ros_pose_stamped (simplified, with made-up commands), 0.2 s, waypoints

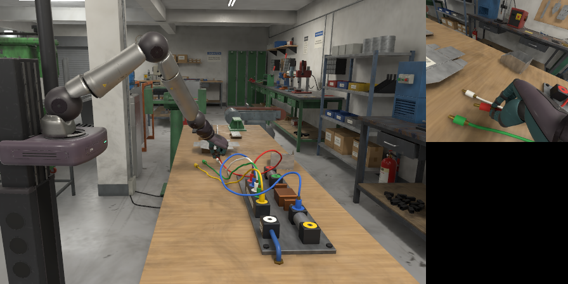R 556 374 57, -11 38 -92, 96 29 1, 0, tips 16 36 125, 17 55 127, 6 45 64, -10 42 58, -21 41 53. Base. Camera 604 -1061 450, -4 97 -22, 100 5 1
pose: {position: {x: 0.5564, y: 0.3736, z: 0.0566}, orientation: {x: -0.581, y: -0.788, z: -0.123, w: 0.160}}
gripper: {position: 0.0000}
thumb: {thumb_x: 0.0156, thumb_y: 0.0357, thumb_z: 0.1248}
index: {index_x: 0.0171, index_y: 0.0546, index_z: 0.1265}
middle: {middle_x: 0.0063, middle_y: 0.0445, middle_z: 0.0644}
ring: {ring_x: -0.0101, ring_y: 0.0423, ring_z: 0.0578}
little: {little_x: -0.0213, little_y: 0.0412, little_z: 0.0526}
base: {forward: 0.0000, left: 0.0000, turn_left: 0.000}

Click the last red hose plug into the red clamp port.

pose: {position: {x: 0.5884, y: 0.3607, z: 0.0793}, orientation: {x: -0.565, y: -0.818, z: -0.068, w: 0.087}}
thumb: {thumb_x: 0.0156, thumb_y: 0.0452, thumb_z: 0.1223}
index: {index_x: 0.0181, index_y: 0.0459, index_z: 0.1236}
middle: {middle_x: 0.0063, middle_y: 0.0445, middle_z: 0.0646}
ring: {ring_x: -0.0103, ring_y: 0.0425, ring_z: 0.0578}
little: {little_x: -0.0209, little_y: 0.0413, little_z: 0.0527}
base: {forward: 0.0000, left: 0.0001, turn_left: 0.000}
